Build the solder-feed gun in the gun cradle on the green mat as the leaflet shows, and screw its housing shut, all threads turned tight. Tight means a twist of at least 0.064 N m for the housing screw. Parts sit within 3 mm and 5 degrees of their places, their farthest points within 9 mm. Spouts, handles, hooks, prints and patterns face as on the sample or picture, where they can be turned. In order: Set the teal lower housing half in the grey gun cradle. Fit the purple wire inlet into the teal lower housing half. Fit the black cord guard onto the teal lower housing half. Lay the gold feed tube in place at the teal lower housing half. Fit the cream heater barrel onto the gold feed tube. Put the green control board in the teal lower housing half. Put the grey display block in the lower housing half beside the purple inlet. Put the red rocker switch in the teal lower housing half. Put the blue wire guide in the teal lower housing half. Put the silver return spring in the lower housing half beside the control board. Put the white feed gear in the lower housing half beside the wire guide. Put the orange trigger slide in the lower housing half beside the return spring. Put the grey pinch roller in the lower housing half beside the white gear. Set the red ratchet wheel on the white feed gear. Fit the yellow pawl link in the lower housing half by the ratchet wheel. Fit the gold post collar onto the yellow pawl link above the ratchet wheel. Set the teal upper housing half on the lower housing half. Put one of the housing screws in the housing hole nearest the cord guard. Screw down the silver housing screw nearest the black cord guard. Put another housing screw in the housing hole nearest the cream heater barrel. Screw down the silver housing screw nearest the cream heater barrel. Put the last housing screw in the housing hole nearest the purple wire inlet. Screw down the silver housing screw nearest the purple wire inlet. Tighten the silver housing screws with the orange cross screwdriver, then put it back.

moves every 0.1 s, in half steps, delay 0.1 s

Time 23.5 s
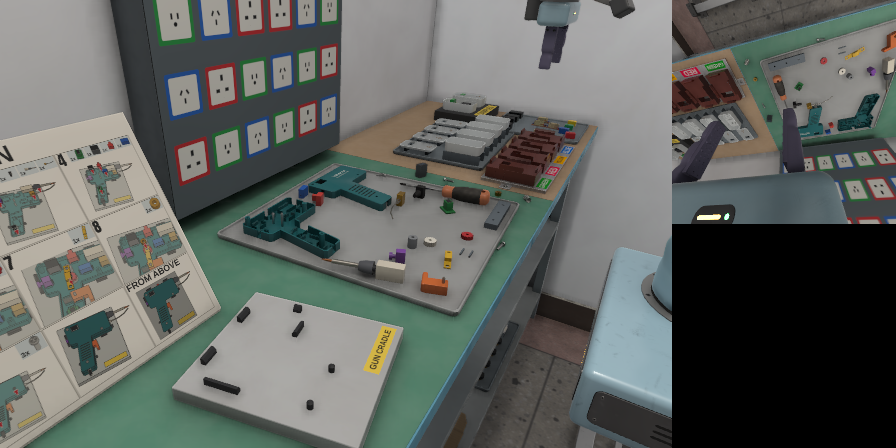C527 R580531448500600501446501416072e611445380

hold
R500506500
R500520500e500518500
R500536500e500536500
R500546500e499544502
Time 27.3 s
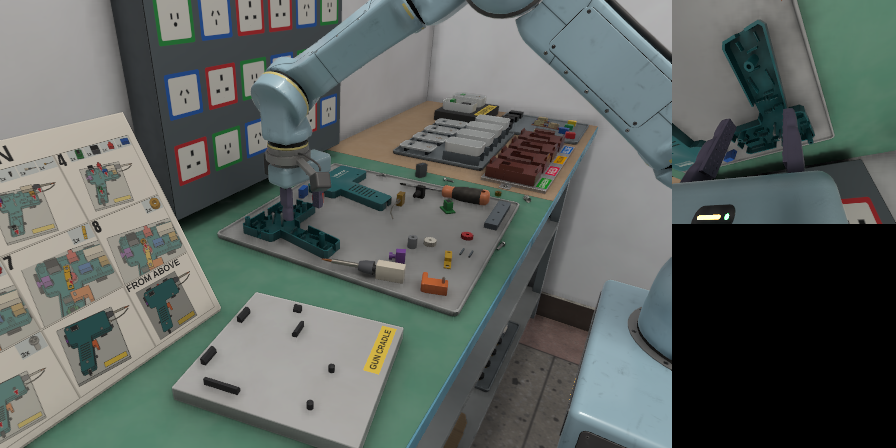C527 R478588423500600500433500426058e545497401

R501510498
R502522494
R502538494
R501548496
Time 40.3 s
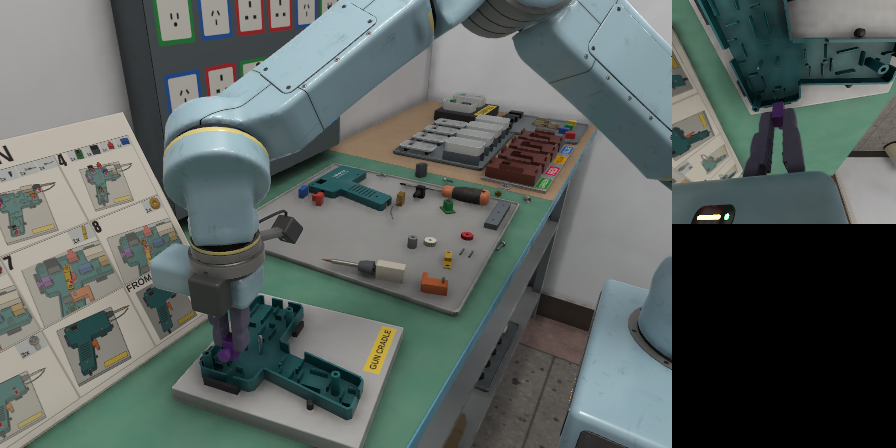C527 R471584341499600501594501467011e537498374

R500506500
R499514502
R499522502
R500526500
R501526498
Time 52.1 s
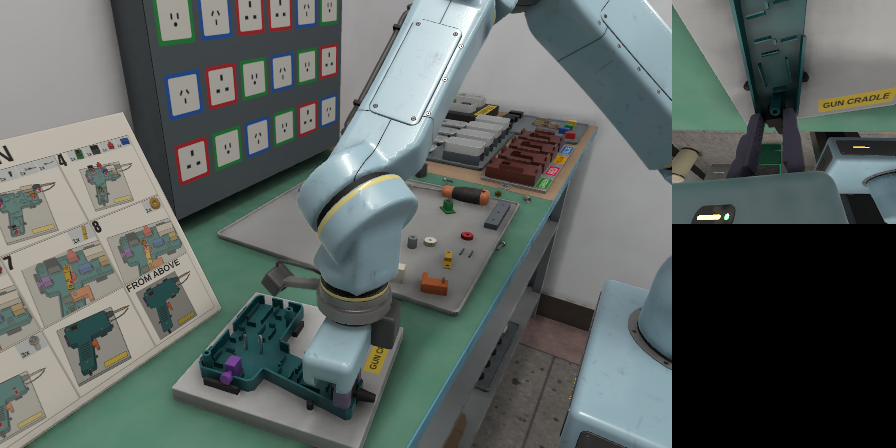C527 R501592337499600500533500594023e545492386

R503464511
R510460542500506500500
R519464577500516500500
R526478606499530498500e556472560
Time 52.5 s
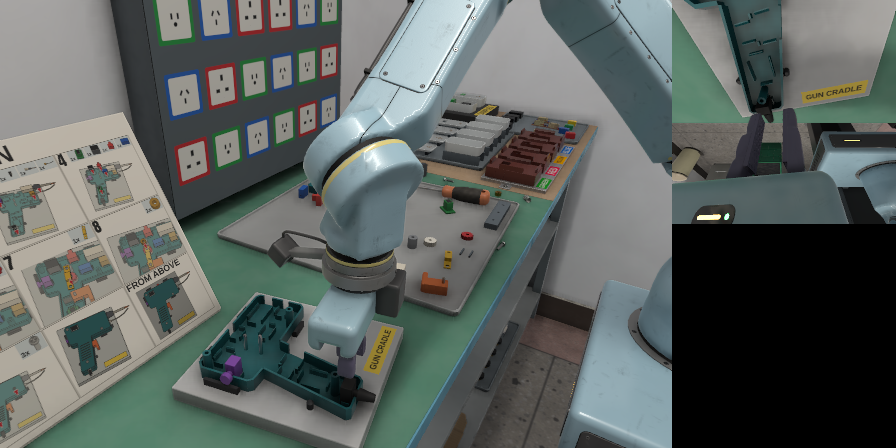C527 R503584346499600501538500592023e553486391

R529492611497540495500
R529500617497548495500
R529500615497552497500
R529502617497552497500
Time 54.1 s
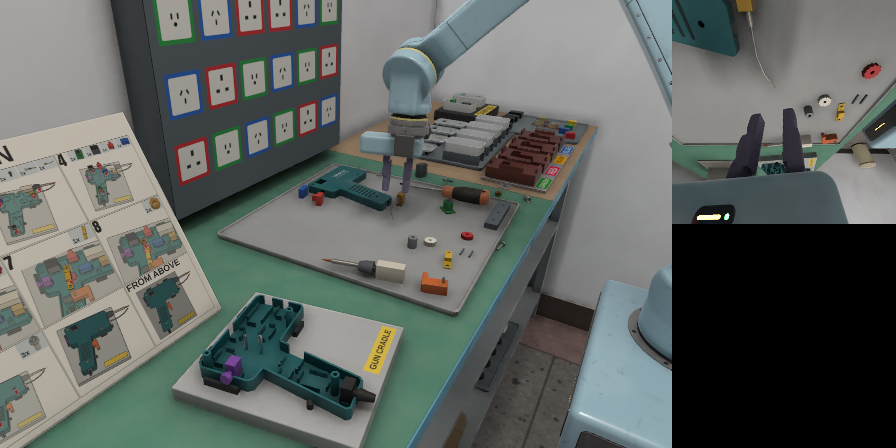C527 R527583448495599487594500466023e590485430

R522530595498526501500
R516536564
R508536533500504500500
R501522511
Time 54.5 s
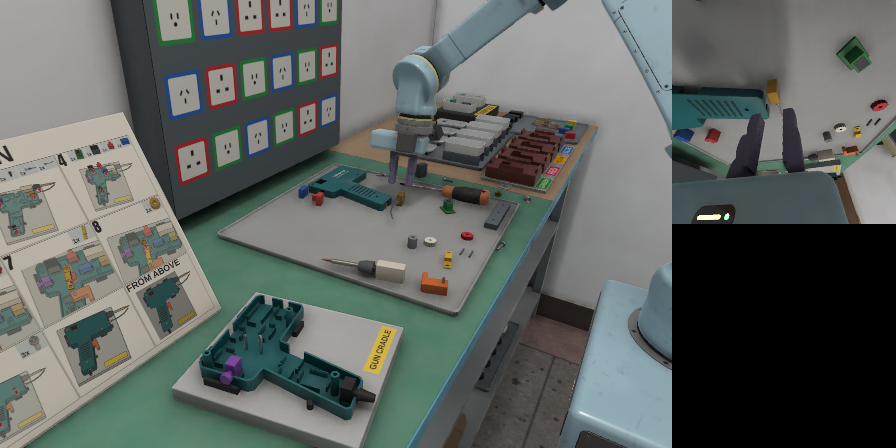C527 R530591463493599486589500455023e592492438

hold
hold
hold
R501508502
R501516502502500499500
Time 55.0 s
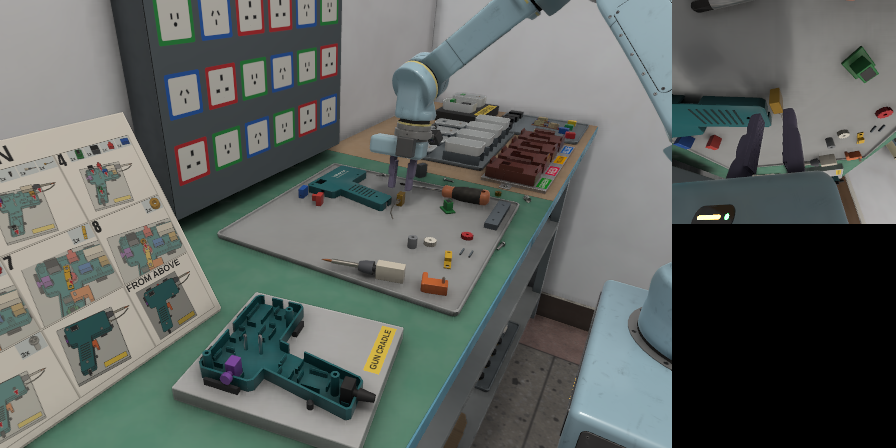C527 R530591463493599487589500455023e591492439

R499522504
R498520501
R498512501
hold
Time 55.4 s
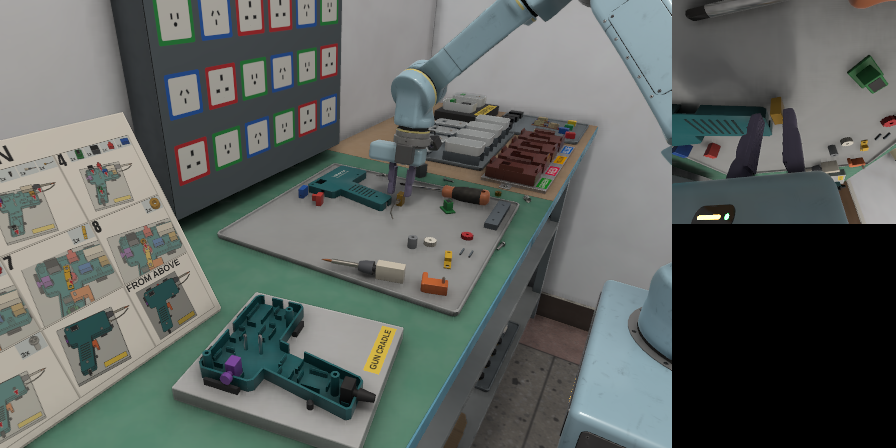C527 R530596464494599488589500455023e590494440

hold
R500500500500500500484
hold
hold
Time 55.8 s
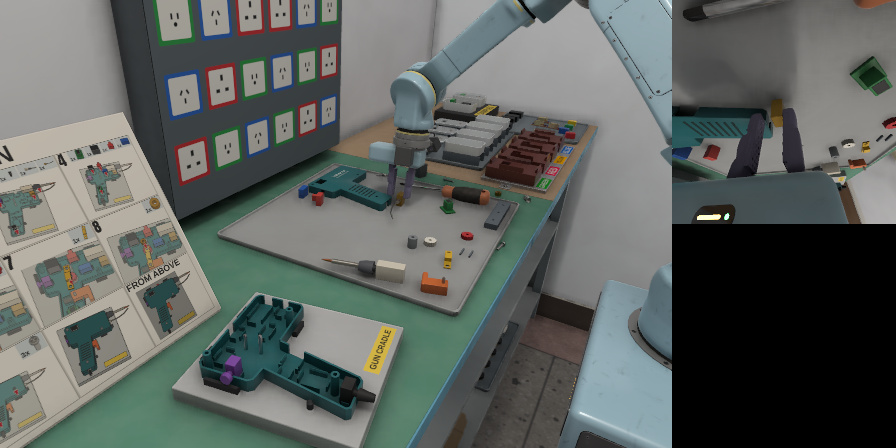C527 R530596464494599488589500455012e590494440

hold
hold
hold
hold
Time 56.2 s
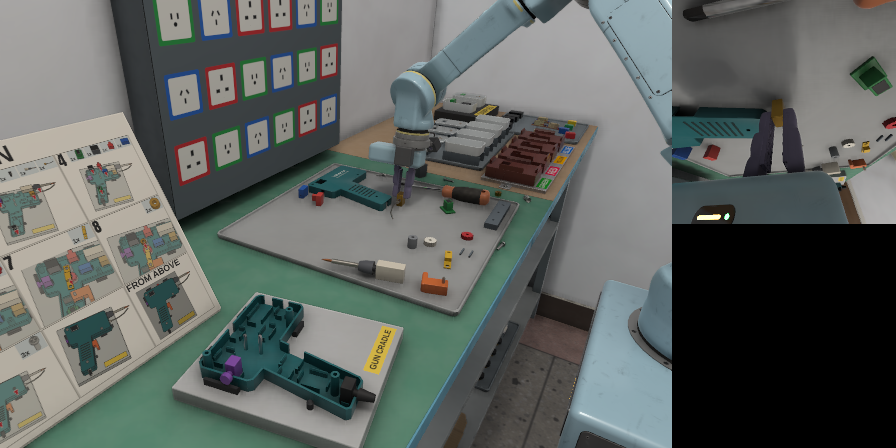C527 R530596464494599488589500455011e590494440

hold
R500482500
R499458498
R494426490499508502500
R487410478500520500500
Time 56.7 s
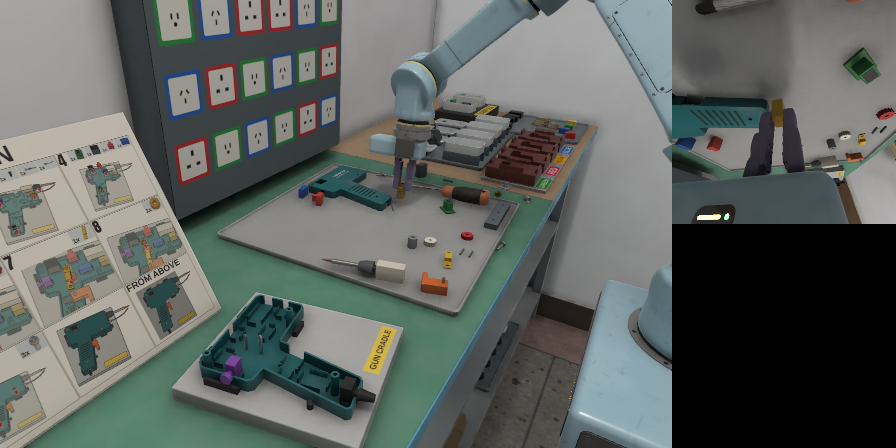C527 R529587463493599488588501453011e592490436

R470424451500546500500
R454456424500570500500
R448480414500582500500
R451492419500582500500
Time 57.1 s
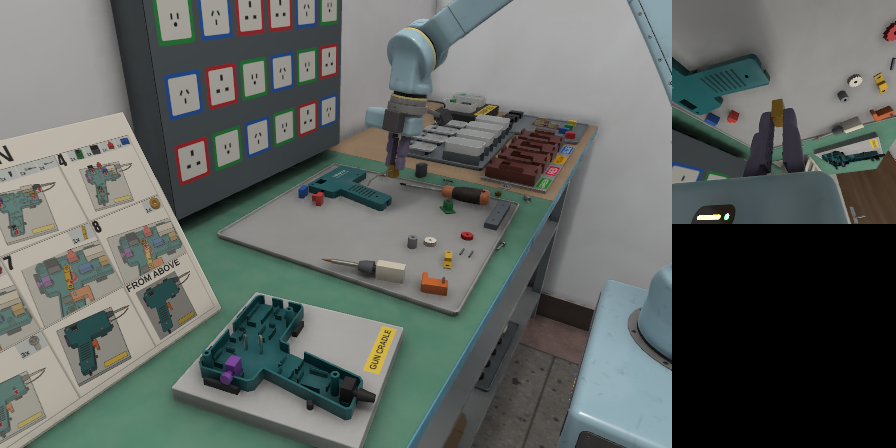C527 R521576449488599492559501419011e588480421

R454500424500580500500
R457502427500578500500
R457500427500578500500
R459500429500574500500
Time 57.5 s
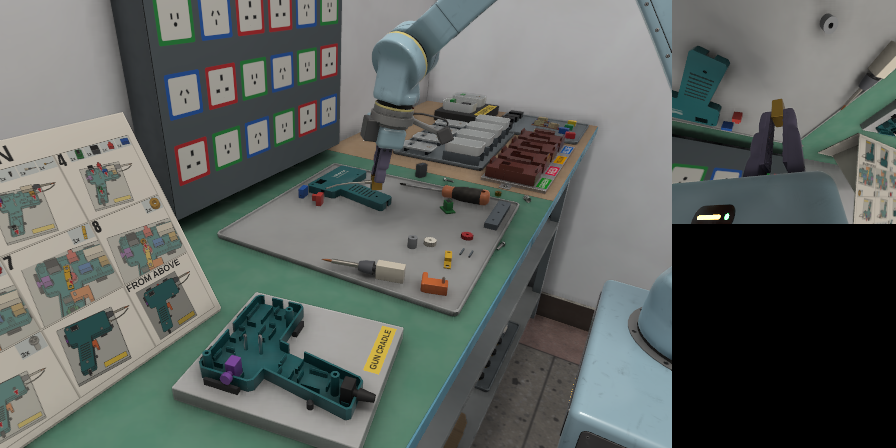C527 R512576432485599500504501400011e579475407

R458500431500574500500
R458500431500574500500e463496438
R459500429500574500500
R459500427500576500500
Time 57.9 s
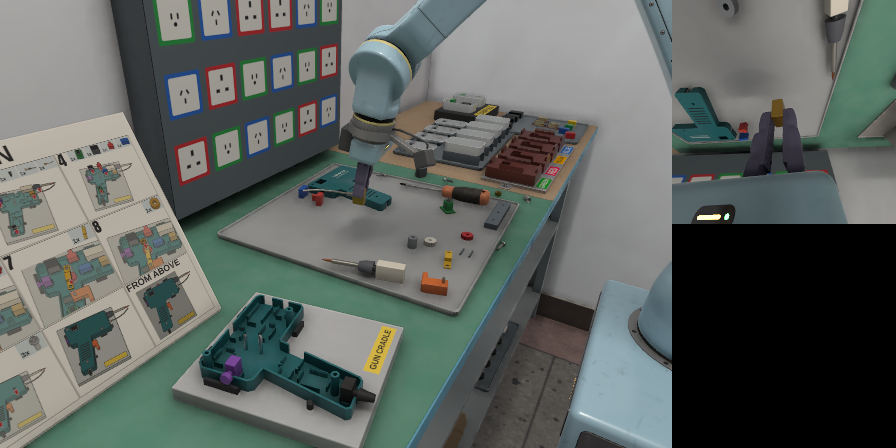C527 R503576417486599508451501413011e570474393

R458502425500578500500
R458502425500580500500
R456500422500582500500
R454500415500586500500
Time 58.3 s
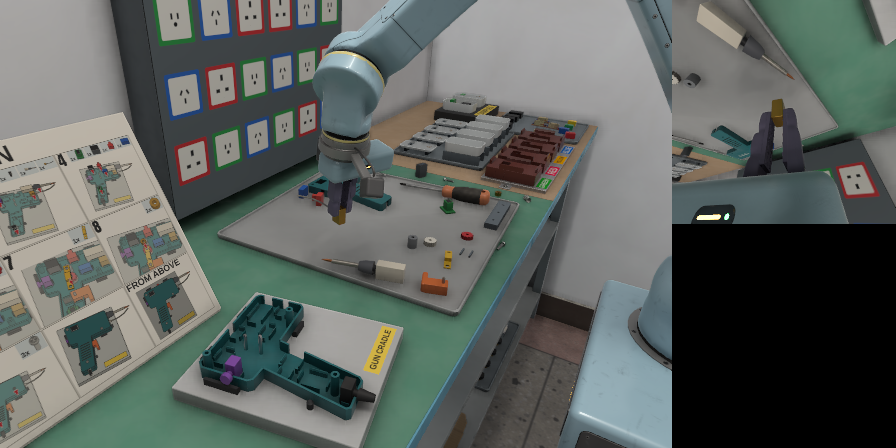C527 R494576400493599515411500455011e561477377

R451502411500590500500
R451502411502590501500
R452506409500578500500
R450514408499560502500
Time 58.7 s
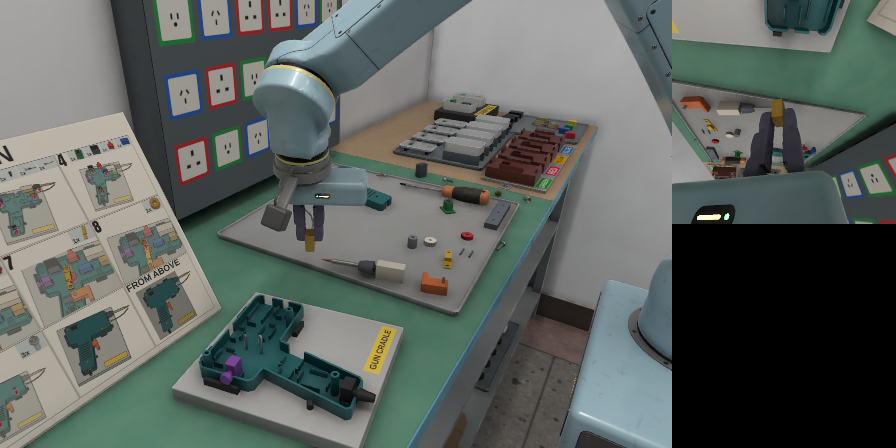C527 R484576380503599516401500517011e551484362

R461524430499536502500
R478526459500514500500
R490518485
R497506495
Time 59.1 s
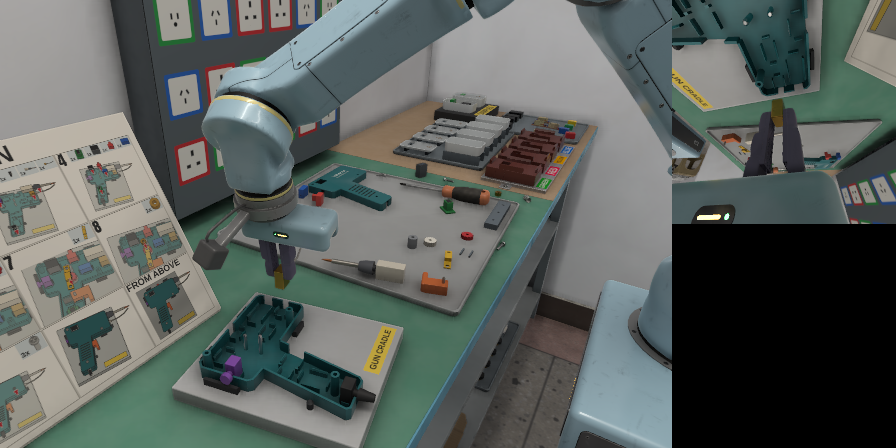C527 R478581369505599516406500534011e545490355

hold
hold
R499506502
R498512499499502502500
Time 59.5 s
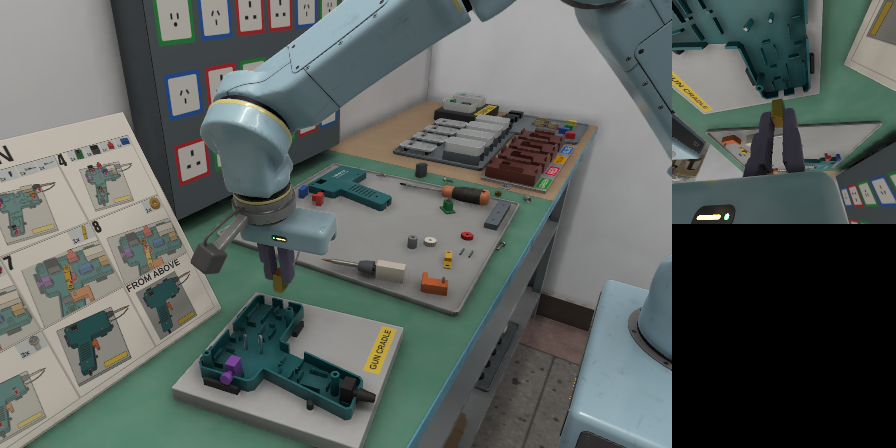C527 R478582370505599515406500533011e545490355

R498520499
R500524500
R500528500
R500526500
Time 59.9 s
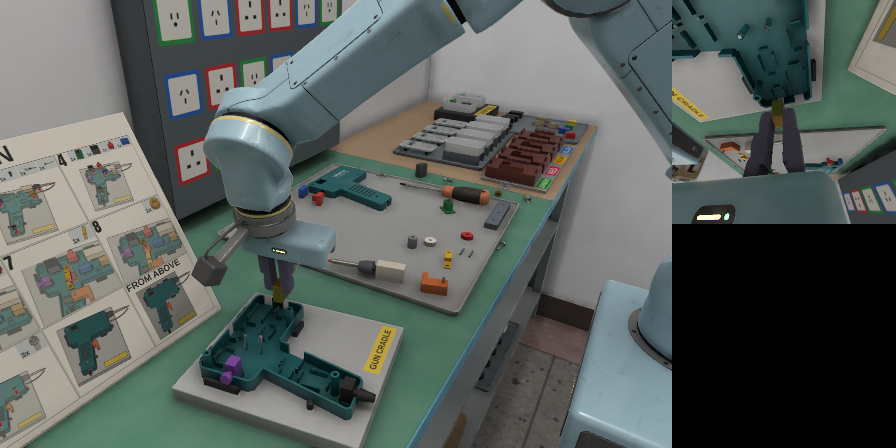C527 R478587369504599515406499534011e543492355

R500522500
R500518500
R500514500
R500512500
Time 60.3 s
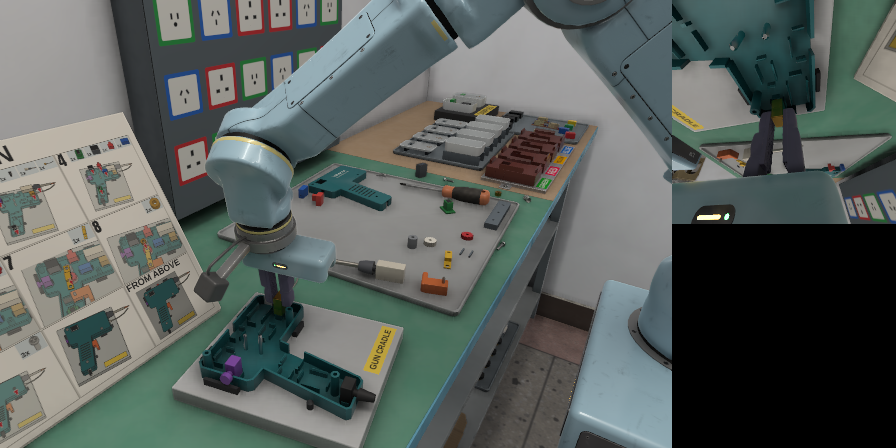C527 R478591369504599515406499534011e542494354

R500508500
hold
hold
R500502500500500500510
R500502500500500500506
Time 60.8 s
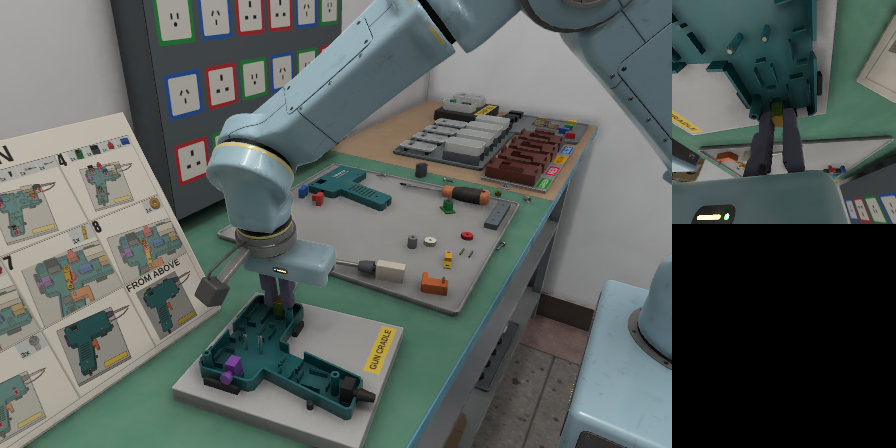C527 R478592369504599515406499534013e541494354

hold
hold
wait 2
R498498501
R498494501
